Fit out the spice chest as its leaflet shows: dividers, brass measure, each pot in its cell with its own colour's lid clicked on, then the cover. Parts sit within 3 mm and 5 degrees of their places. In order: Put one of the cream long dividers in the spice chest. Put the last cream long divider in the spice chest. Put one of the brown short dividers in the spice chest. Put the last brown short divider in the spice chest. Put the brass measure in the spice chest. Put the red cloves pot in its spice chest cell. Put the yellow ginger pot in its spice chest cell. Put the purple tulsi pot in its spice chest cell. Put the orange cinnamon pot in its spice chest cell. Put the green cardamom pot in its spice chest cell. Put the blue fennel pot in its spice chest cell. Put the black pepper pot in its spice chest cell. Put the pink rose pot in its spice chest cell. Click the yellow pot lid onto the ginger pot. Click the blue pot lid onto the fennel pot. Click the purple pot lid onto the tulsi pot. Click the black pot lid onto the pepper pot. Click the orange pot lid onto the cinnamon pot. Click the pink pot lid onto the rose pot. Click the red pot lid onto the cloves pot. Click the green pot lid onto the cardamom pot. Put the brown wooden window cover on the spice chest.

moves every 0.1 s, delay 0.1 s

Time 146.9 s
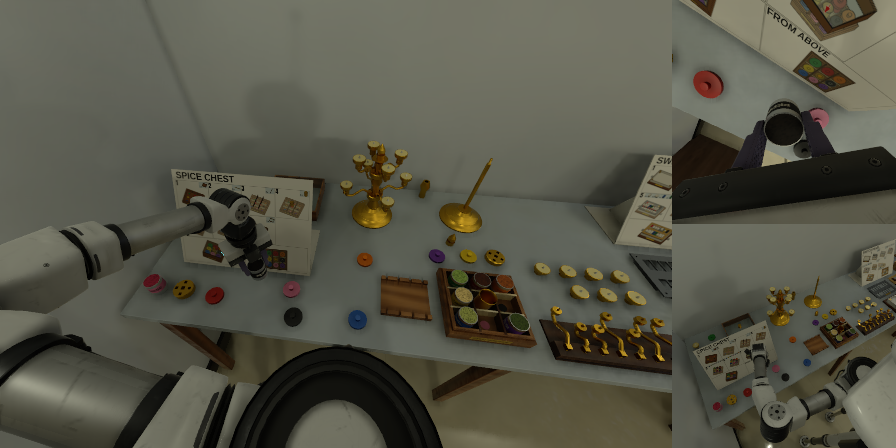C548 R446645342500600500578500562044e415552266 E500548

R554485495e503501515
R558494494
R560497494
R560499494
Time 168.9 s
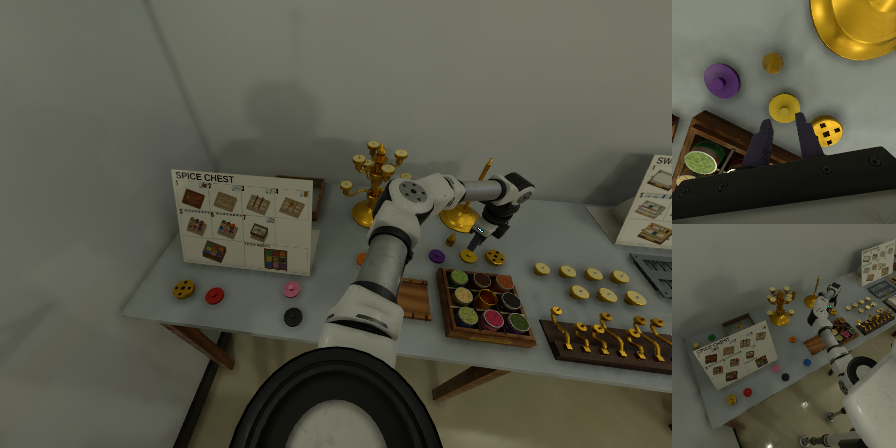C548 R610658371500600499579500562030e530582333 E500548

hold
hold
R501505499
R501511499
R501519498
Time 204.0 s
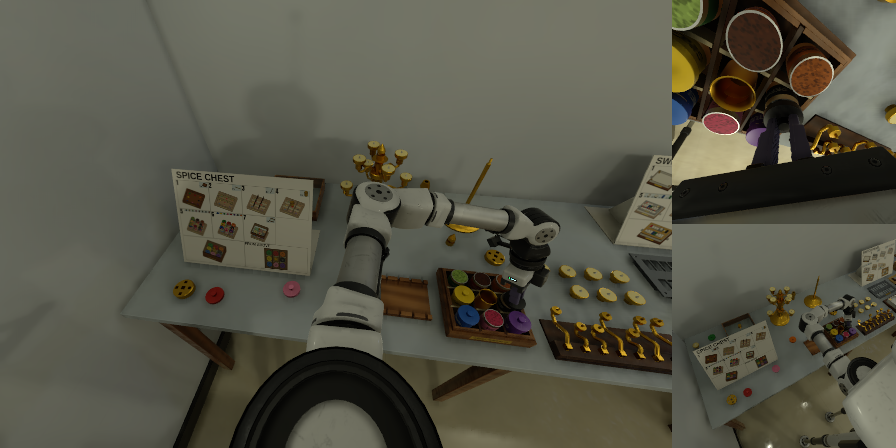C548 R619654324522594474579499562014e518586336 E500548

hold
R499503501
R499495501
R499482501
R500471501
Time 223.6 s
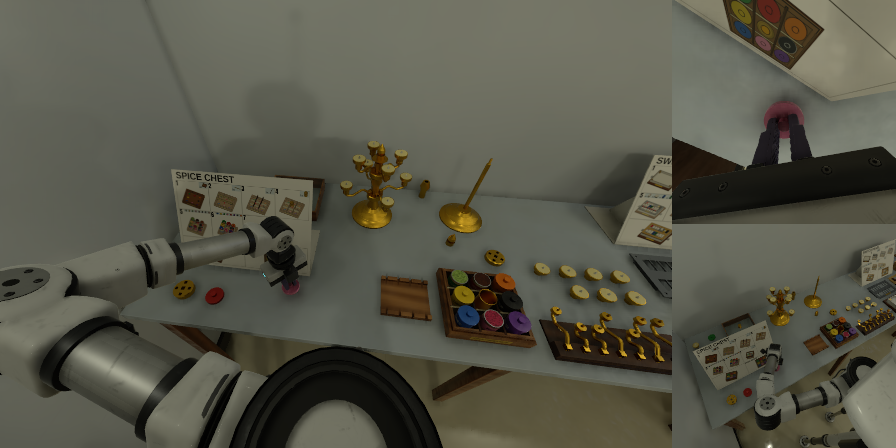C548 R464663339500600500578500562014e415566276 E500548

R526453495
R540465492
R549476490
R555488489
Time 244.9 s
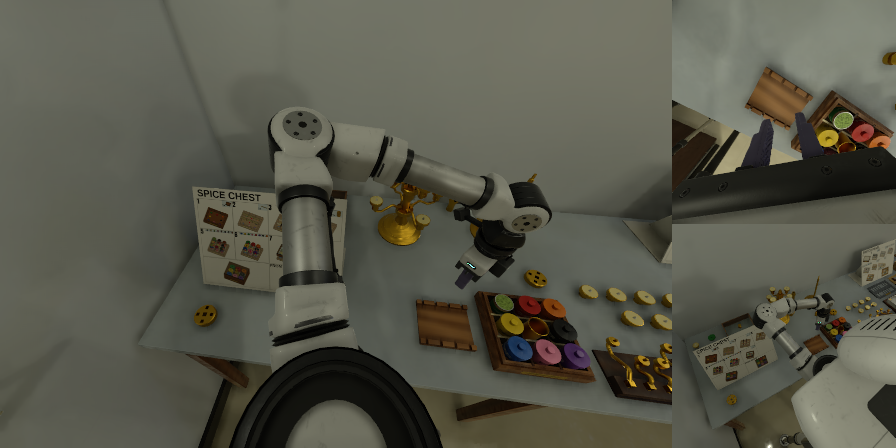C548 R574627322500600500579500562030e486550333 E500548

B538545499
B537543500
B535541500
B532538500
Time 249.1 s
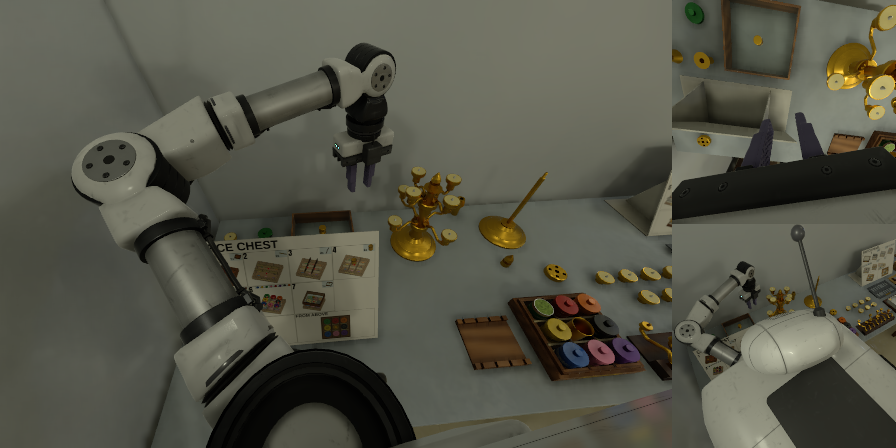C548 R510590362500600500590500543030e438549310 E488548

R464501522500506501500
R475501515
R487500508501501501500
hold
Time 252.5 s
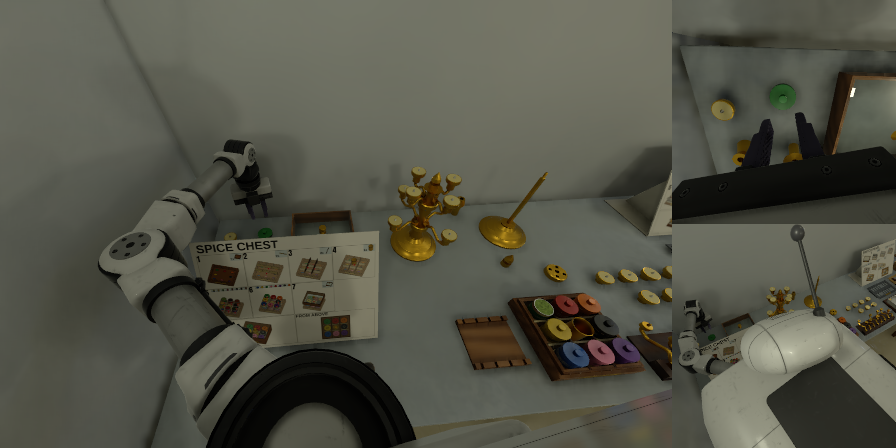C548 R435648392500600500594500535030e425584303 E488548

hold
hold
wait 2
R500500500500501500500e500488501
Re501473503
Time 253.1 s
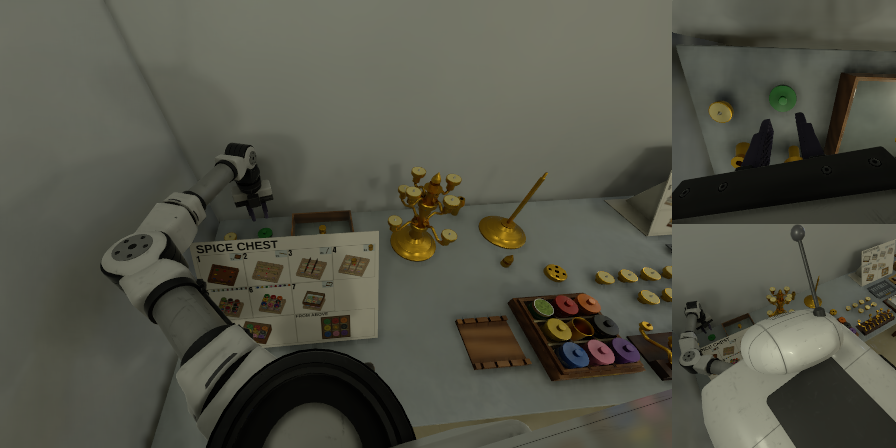C548 R435649392500600500594500535030e425584303 E488548

R499500499e503465505
Re506463506
R499500499e508466507
Re511467508
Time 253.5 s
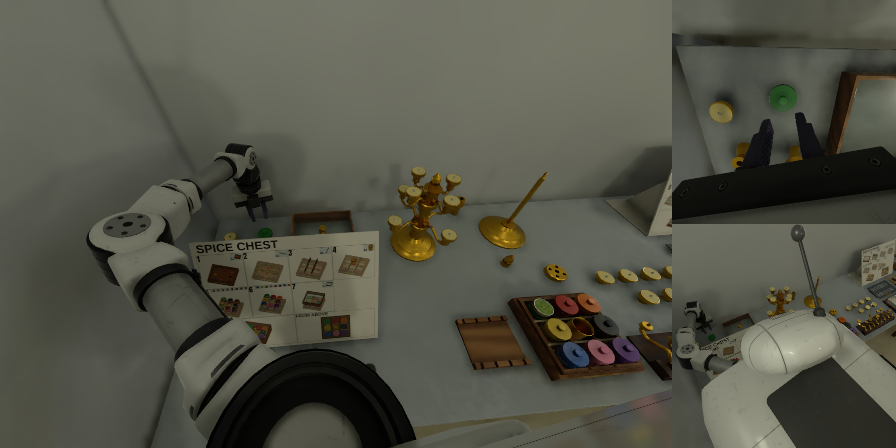C548 R435649392500600500594500534030e426572305 E488548

R499500499e513469509
Re515471509
R499499499499500500500e518472510
Re519475510
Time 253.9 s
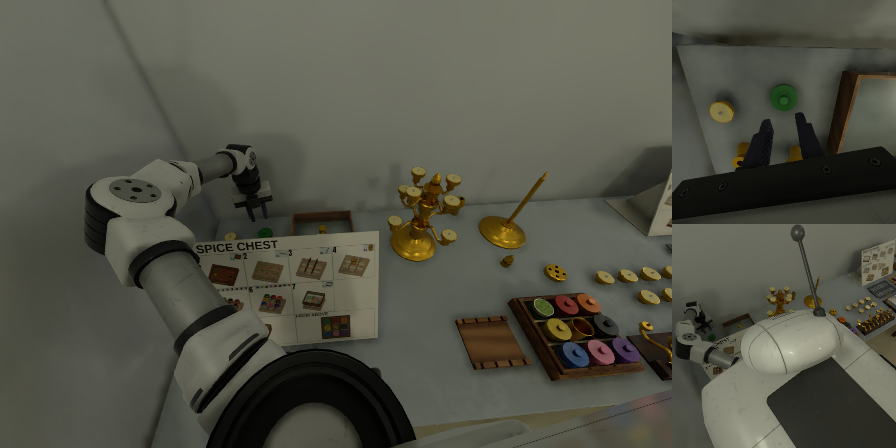C548 R435649392500600500594500534030e431560308 E488548

R499499500e517480509
Re510490506
hold
hold
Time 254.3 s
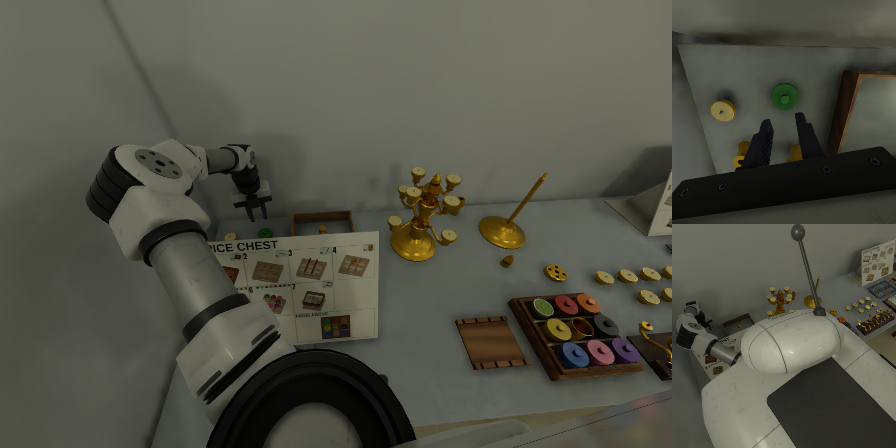C548 R435649392500600500594500534030e438552312 E488548

hold
R500505500
R500511500e496510500
R500518500e493517499
R500521500e492521499
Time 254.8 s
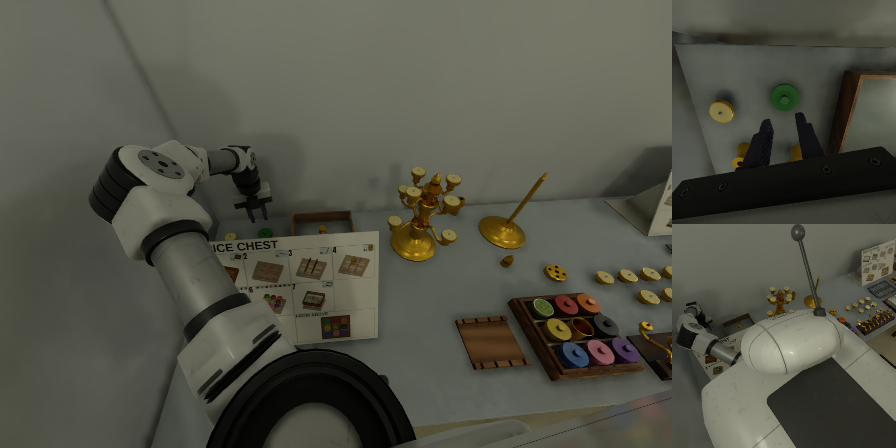C548 R435651392500600500594500534030e437554312 E488548

R501520500e494519499
R501515500e495515499
R500508500
hold
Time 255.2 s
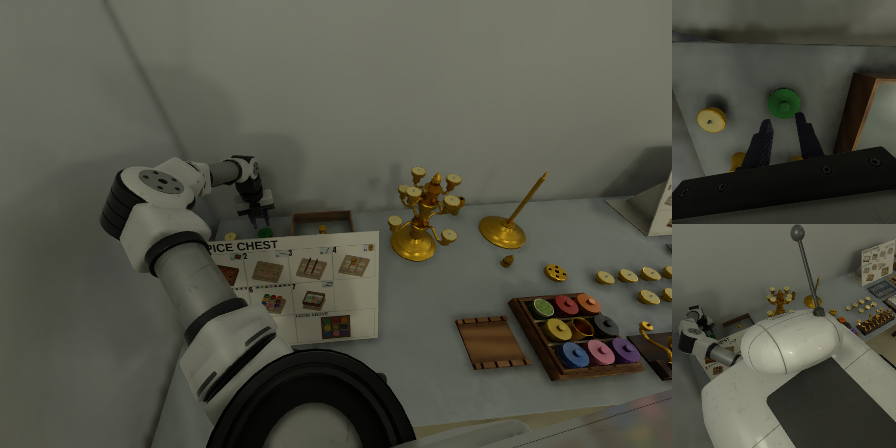C548 R435658392500600499594500534030e435561312 E488548

hold
hold
R500504502
R500510504e500512502
R500517504e498521502
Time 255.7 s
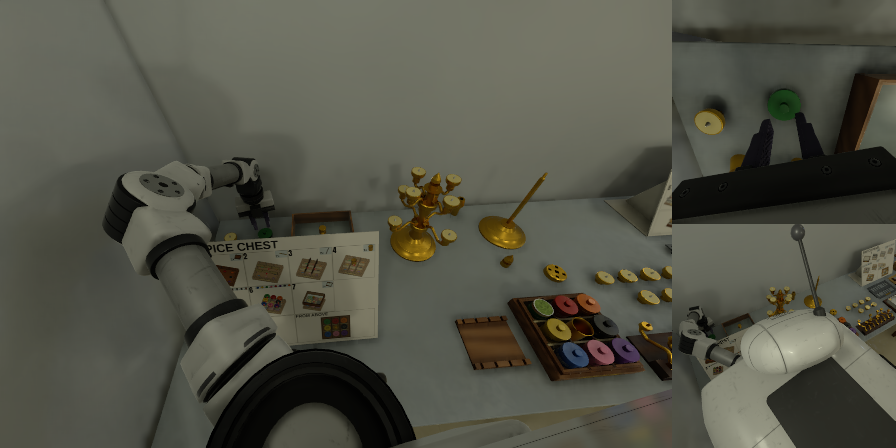C548 R435660393500600500594500534030e435563312 E488548

R500522503e496526499
R500520502501500500500e496522499
R501516500e497516499
R500508500
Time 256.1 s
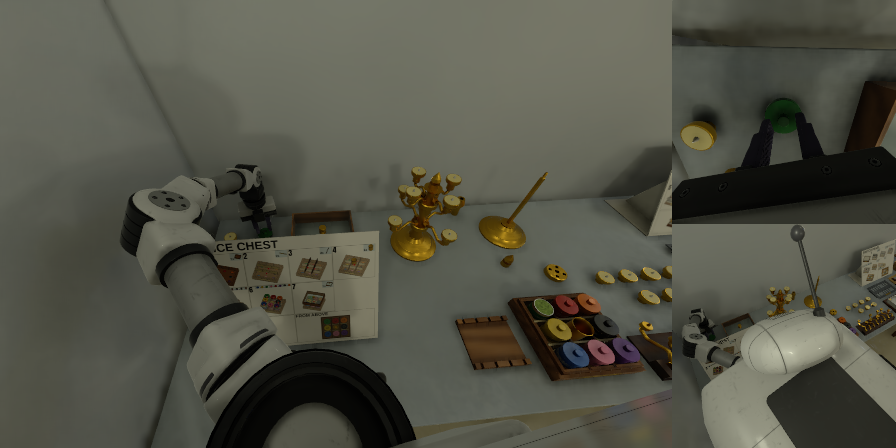C548 R435667394500600500594500534030e434571312 E488548

hold
hold
hold
R500500500500500500470
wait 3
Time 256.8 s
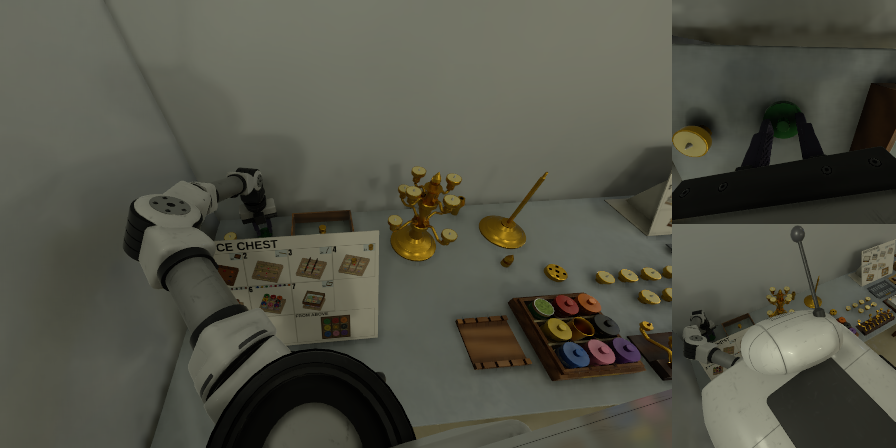C548 R435669394500600500594500534030e433573312 E488548

hold
hold
hold
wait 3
R501491500e497499498
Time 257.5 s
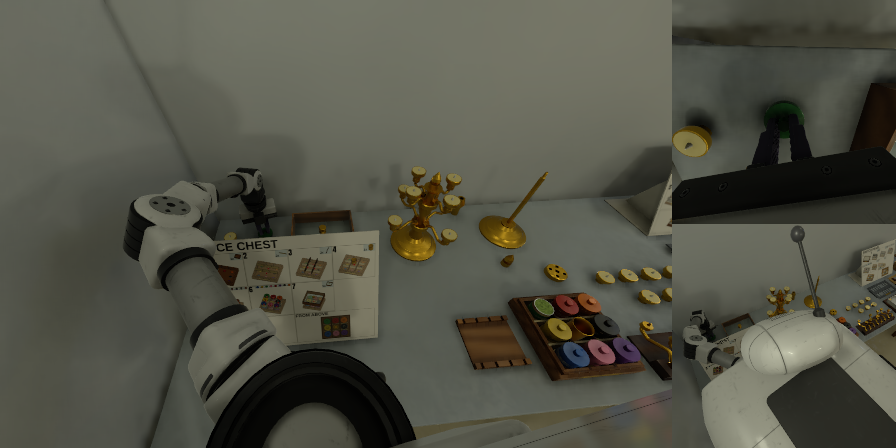C548 R435669394500600500594500534014e433573312 E488548

R501480500e494496495
R500464500
R500453500
R506446499
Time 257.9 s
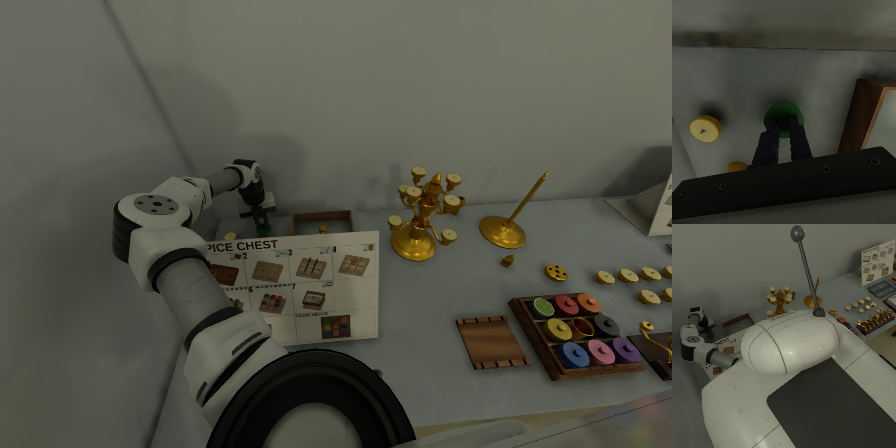C548 R435659394500600501594500534014e432571310 E488548

R513445496
R522448492
R530452489
R538460485500499499500e497477488
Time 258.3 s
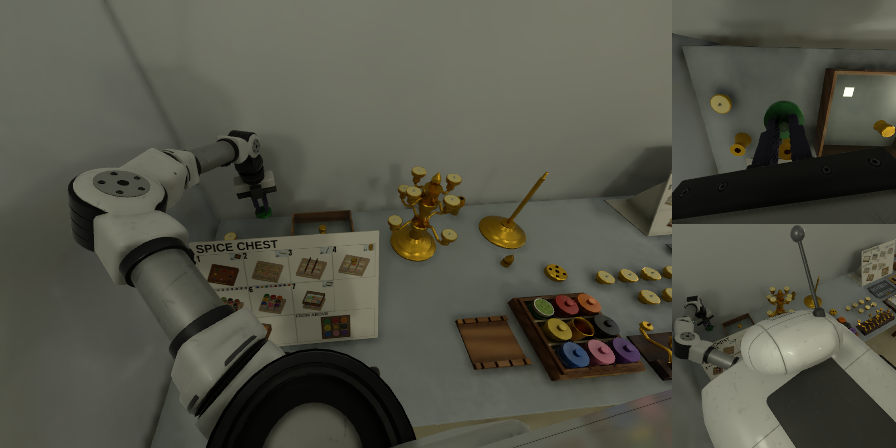C548 R441638392500600501594500534014e431557306 E488548

R544466483e497482489
R549474482e497491493
R551480481e500494497
R554487479e499502500
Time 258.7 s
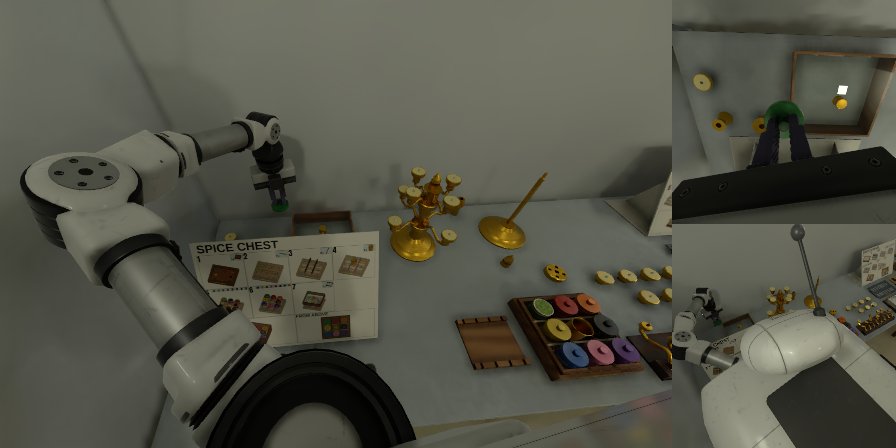C548 R459625385500600501594500535014e430549302 E488548

R554490479e503500503
R555494479e504504507
R555497478e506507510
R555499478e509504512
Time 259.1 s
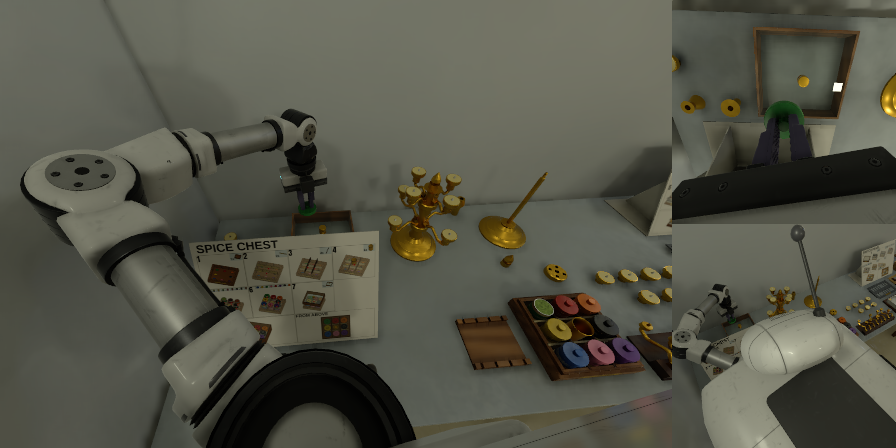C548 R481622376500600500594500535014e431549303 E488548

R554499478
R555499478
R555499478
R555500478e518509521
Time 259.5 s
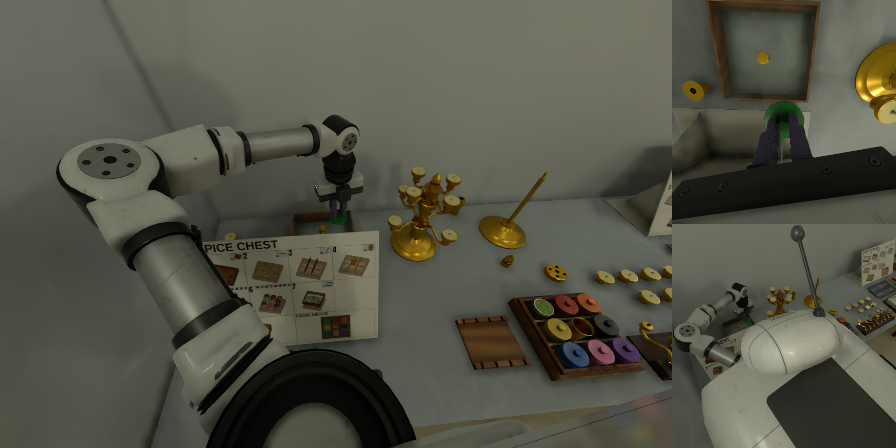C548 R503621367500600500594500535014e436549308 E488548

R555500478e521512523
R555500478e526507523
R555500478
R555500478
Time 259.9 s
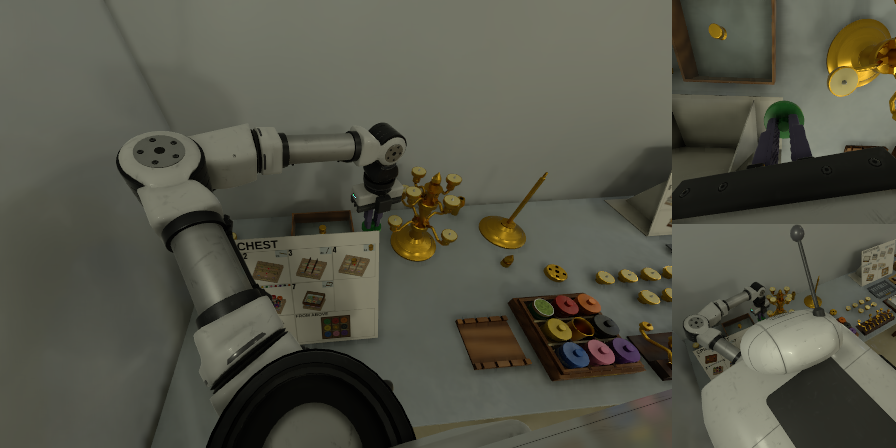C548 R525621359500600500594500535014e445551317 E488548

R554500479
R554500479
R555500479
R555500479
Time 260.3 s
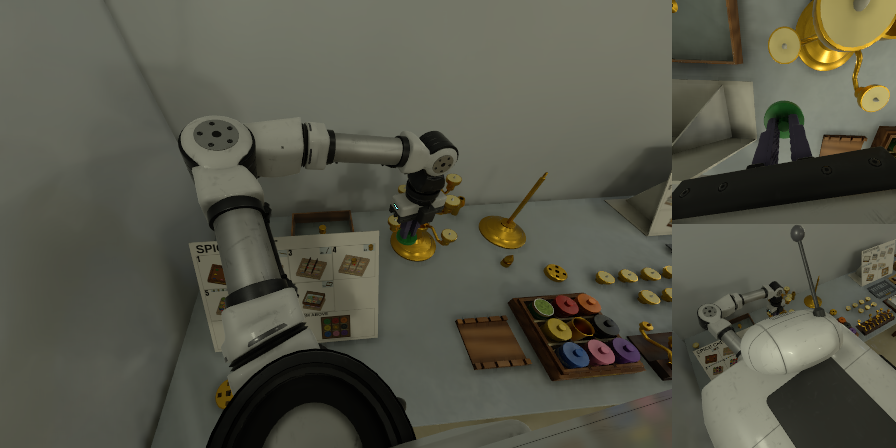C548 R547621350500600500594500535014e460550325 E488548

R555500480
R555500480
R555500480
R555500480
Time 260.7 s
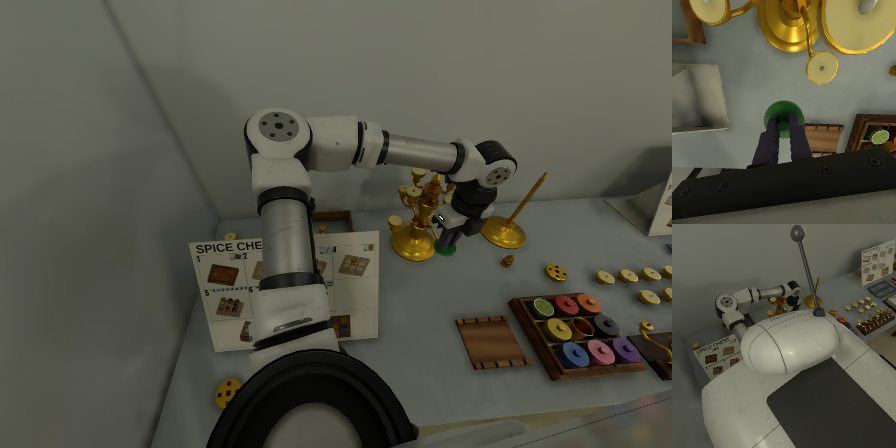C548 R570621342500600500594500535014e479550332 E488548

R555500481501500500500
R556501481
R556501481
R556502481
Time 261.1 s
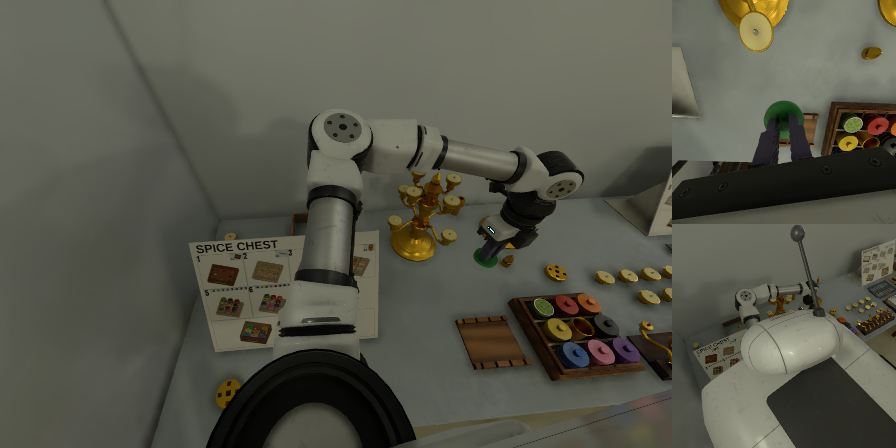C548 R592621334500600500594500535014e500551334 E488548

R555503482
R555507482
R555510482
R553516483
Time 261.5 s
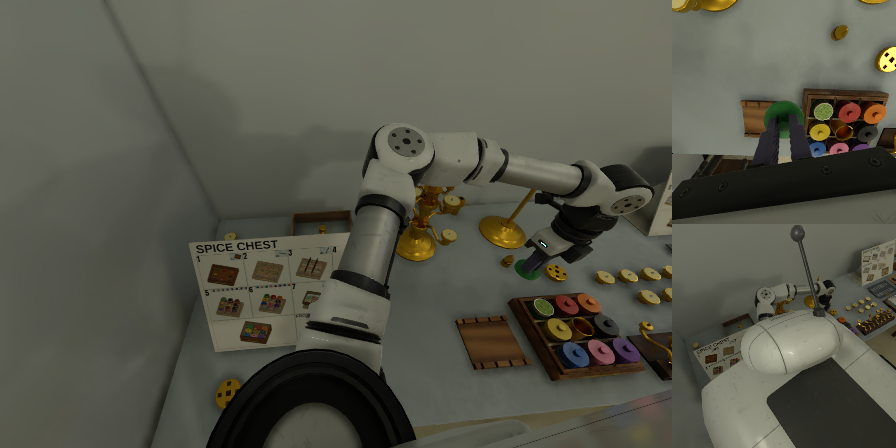C548 R614623327500600500594500535014e522555331 E488548

R550523485
R541533488501501500500
R531539491
R518536495
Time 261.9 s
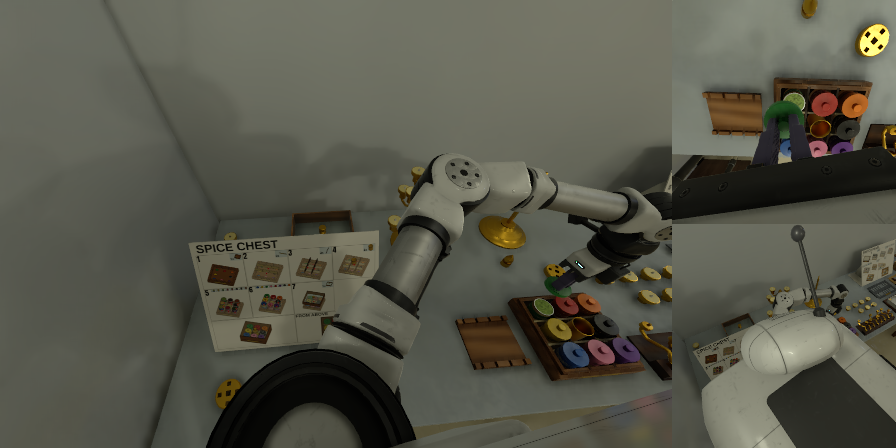C548 R633633321499600500594501534014e542563323 E488548

R508527498e508513496
R501514500e503503499
R499506500
hold
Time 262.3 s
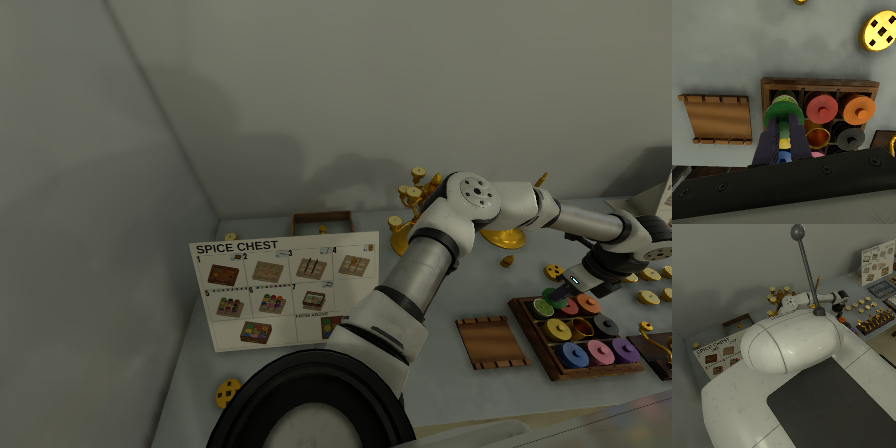C548 R636643320500600500594500534014e548569321 E488548

R500500501
hold
R500503500
R501508498
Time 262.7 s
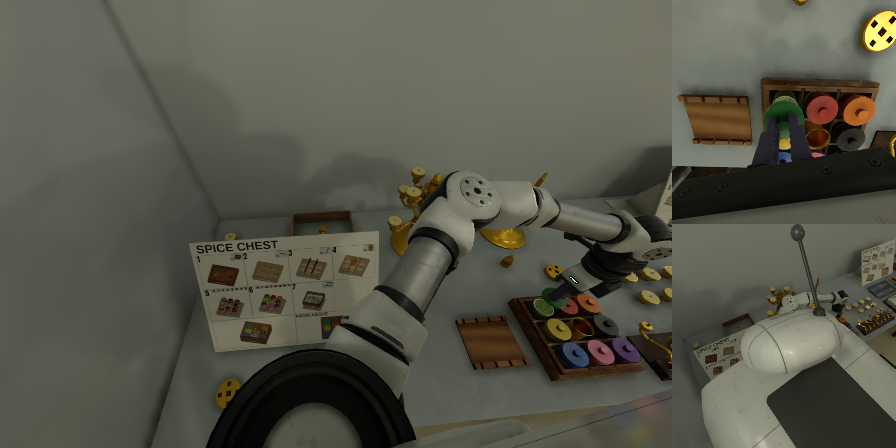C548 R636643321500600500594500534014e548569321 E488548

R501515498
R501520498
R501521499
R500518499
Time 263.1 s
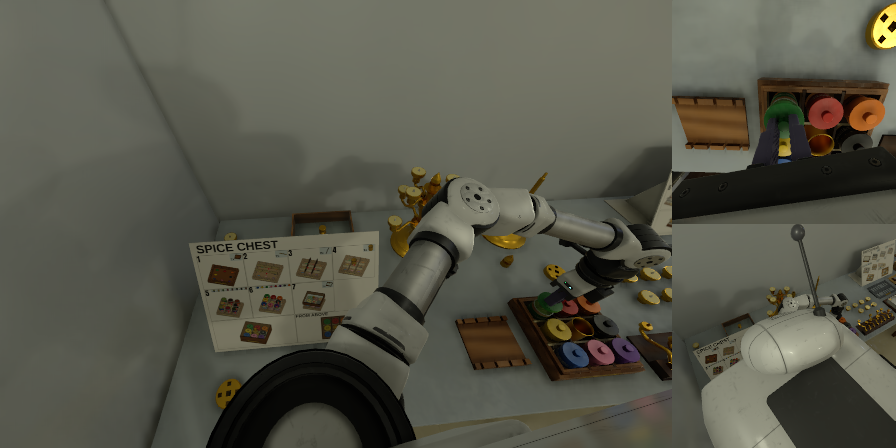C548 R637649320500600500594500534014e549572320 E488548

R500513500
R500510500
R500509500
R500509500
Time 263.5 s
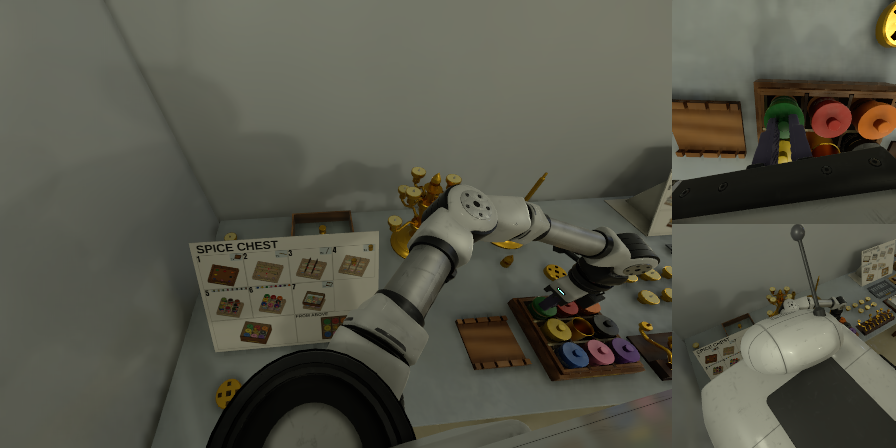C548 R637655320500600500594500534014e550575320 E488548

R500507500
hold
R500504500
R500500500
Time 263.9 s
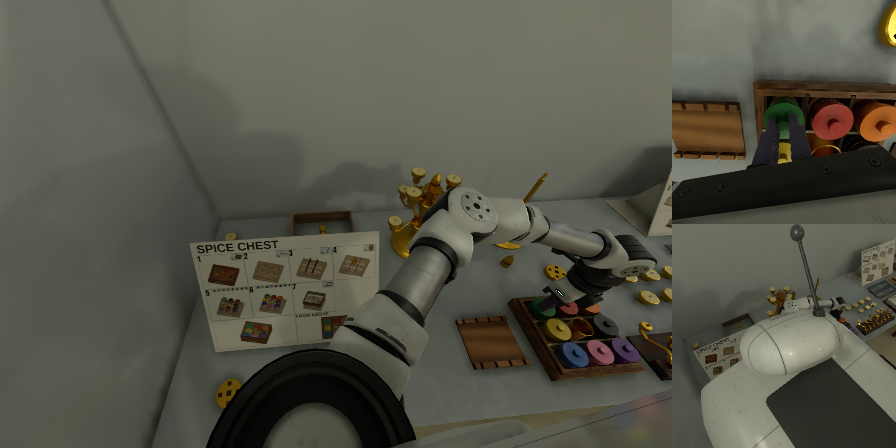C548 R637655320500600500594500534014e550576320 E488548

R500499501
hold
hold
R500499500
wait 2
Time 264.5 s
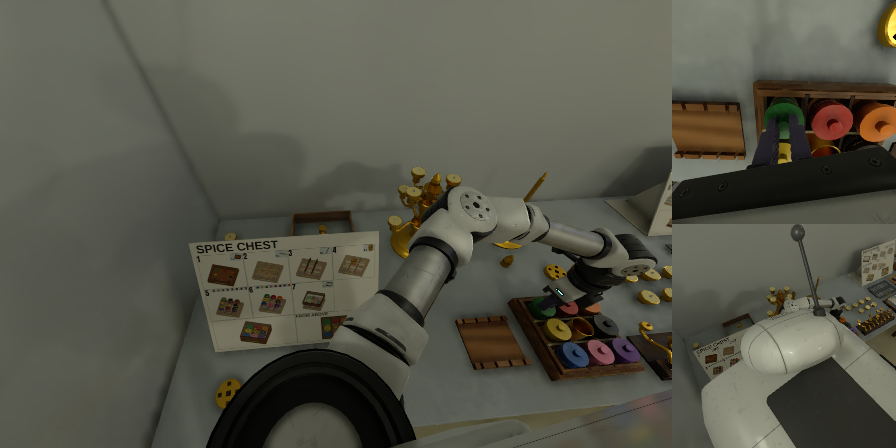C548 R637655320500600500594500534014e550576320 E488548

R500499500
hold
R500499500
hold
hold
R500499500500500500516
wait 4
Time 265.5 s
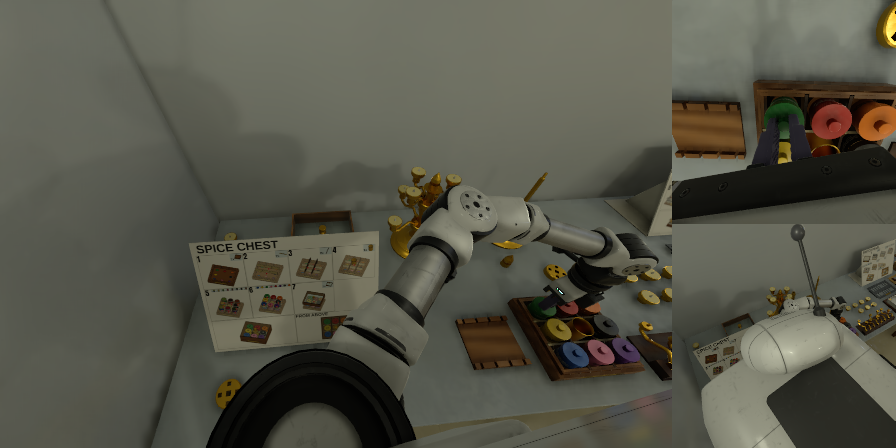C548 R637655320500600500594500534014e550575320 E488548

hold
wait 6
R500501500
hold
hold
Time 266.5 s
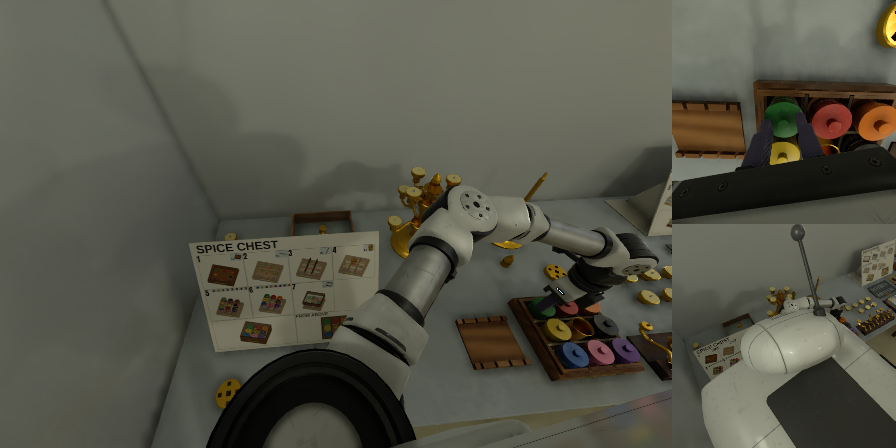C548 R637655320500600500594500534030e550575320 E488548

hold
R499491500500500500512
R499481500
R497465502
R492455504
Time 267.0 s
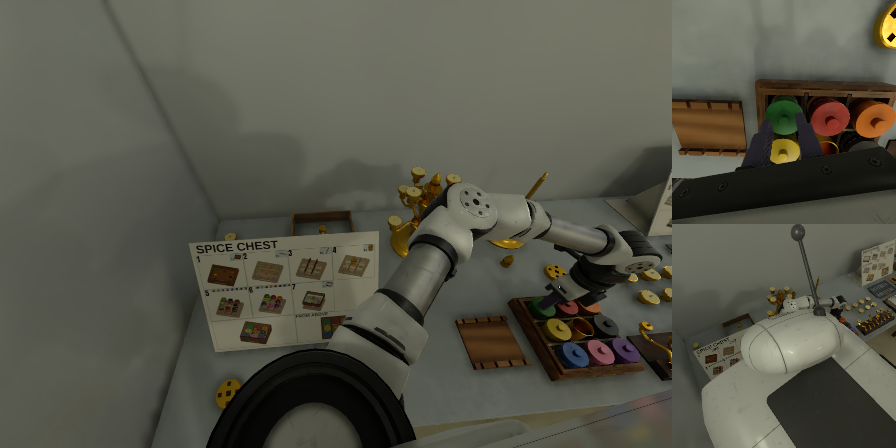C548 R637651320500600500594500534030e549574320 E488548

R483450509
R473453513
R463461517
R456469519499499500500
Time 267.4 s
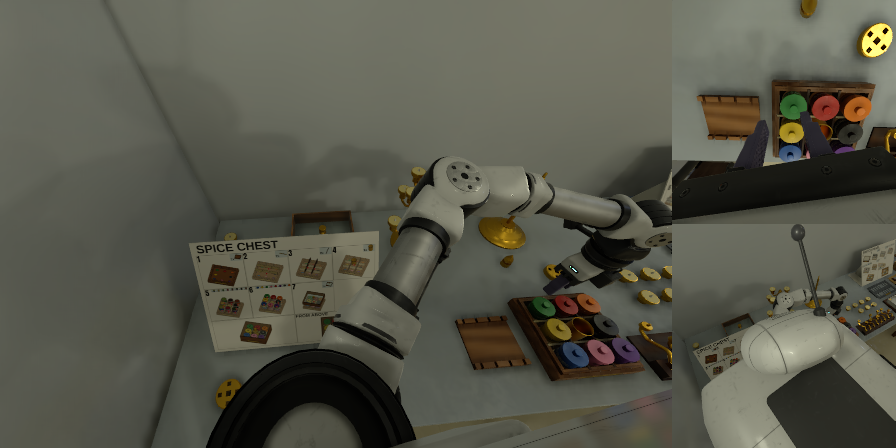C548 R630633323500600501594499534042e541563324 E488548

R450478520
R447483520
R446489520
R445493520
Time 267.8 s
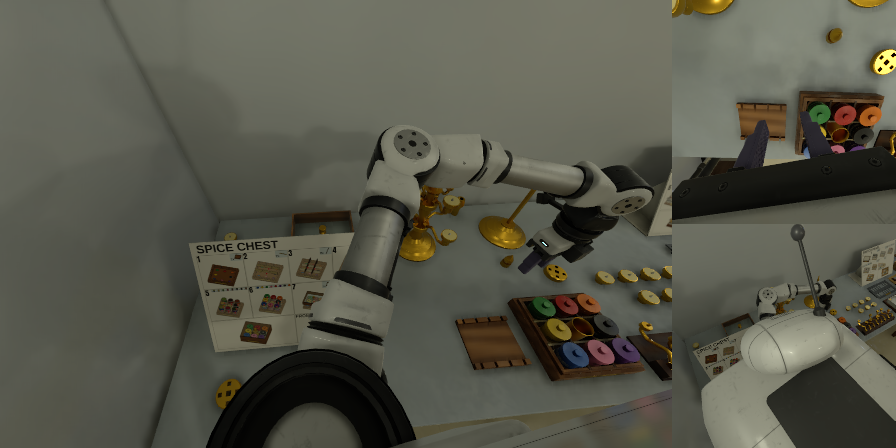C548 R611623330501600501594499535042e522555331 E488548

R444497519
R444498519
R444499518
R445500518
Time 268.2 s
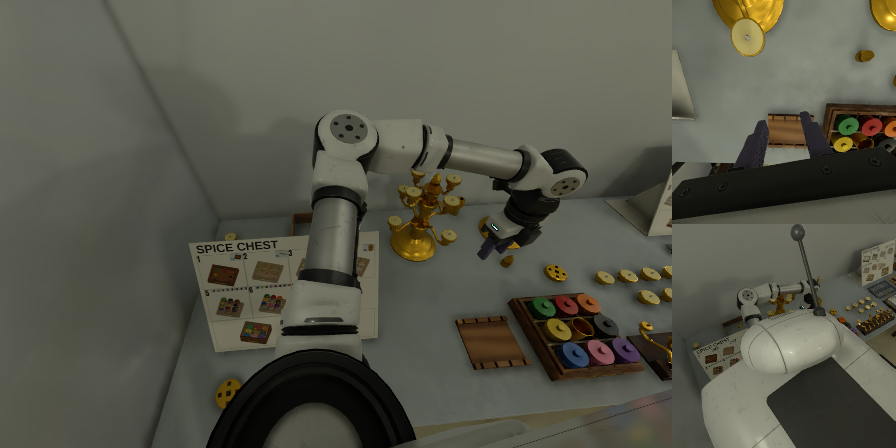C548 R589621338500600501594499535042e500551334 E488548

R445500518499500500500
R445500518
R444500518e451496488
R444500519
